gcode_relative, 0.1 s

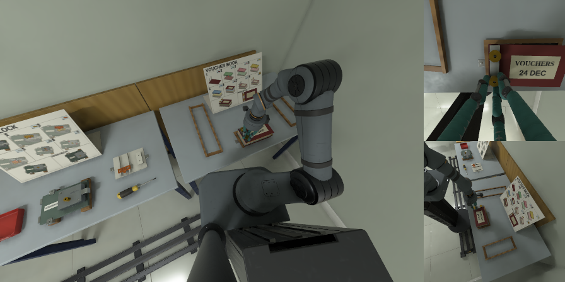R 393 -101 80, 0 0 -100, 85 -53 0, 23. Base. Camera 3 161 811, 47 -6 -88, -13 -99 0

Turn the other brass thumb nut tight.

G91 G1 X0.1 Y-0.3 Z-0.1 A0.3 B-0.3 C-9.9 S13.0
